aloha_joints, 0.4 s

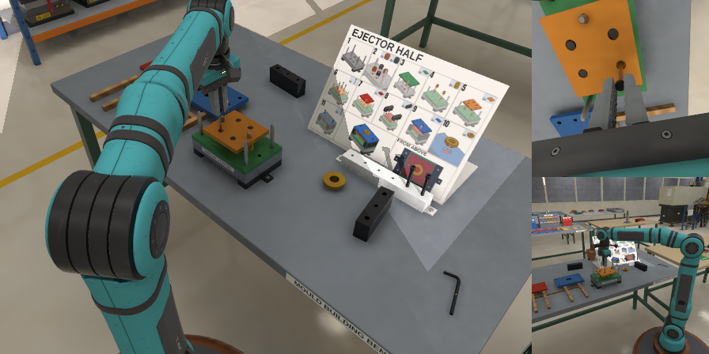R joints -52 -6 100 -1 85 -53, 392 419 167, 1 0 -100, -97 -26 -1, 10. Base. Camera 25 -404 793, 38 62 -69, 86 -51 1
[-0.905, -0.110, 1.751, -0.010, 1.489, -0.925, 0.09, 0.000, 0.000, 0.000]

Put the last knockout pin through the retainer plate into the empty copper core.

[-0.906, -0.110, 1.831, -0.010, 1.409, -0.923, 0.00, 0.000, 0.000, 0.000]
